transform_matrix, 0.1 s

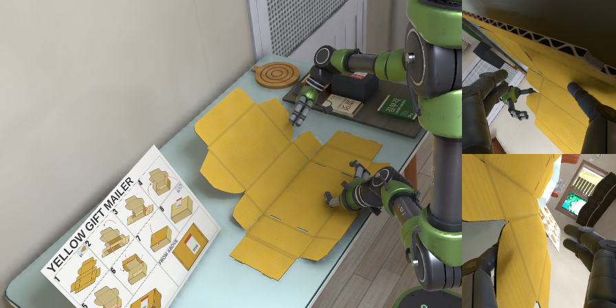R 596 -139 113, -4 97 -24, -54 19 82, 76, tips 0 -49 147, 12 44 145, -12 44 145. L 397 -59 43, 63 -64 -44, 41 76 -50, 89, tips 0 52 146, 12 -53 147, -12 -53 147. Base. Camera -85 919 1114, 50 -57 -65, -82 -56 -14
right matrix: -0.842 -0.538 -0.040 0.596 -0.165 0.185 0.969 -0.139 -0.514 0.822 -0.245 0.113; gripper: 0.076; thumb: 0.000 -0.049 0.147; index: 0.012 0.044 0.145; middle: -0.012 0.044 0.145
left matrix: -0.658 0.414 0.629 0.397 -0.133 0.758 -0.639 -0.059 -0.742 -0.504 -0.443 0.043; gripper: 0.089; thumb: 0.000 0.052 0.146; index: 0.012 -0.053 0.147; middle: -0.012 -0.053 0.147
base: 0.000 0.000 0.000

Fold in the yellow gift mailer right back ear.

right matrix: -0.822 -0.563 -0.087 0.572 -0.181 0.114 0.977 -0.141 -0.540 0.819 -0.195 0.135; gripper: 0.087; thumb: 0.000 -0.054 0.149; index: 0.012 0.048 0.147; middle: -0.012 0.049 0.147
left matrix: -0.691 0.393 0.606 0.396 -0.151 0.742 -0.653 -0.059 -0.706 -0.543 -0.454 0.029; gripper: 0.107; thumb: 0.000 0.071 0.143; index: 0.012 -0.054 0.146; middle: -0.012 -0.054 0.146
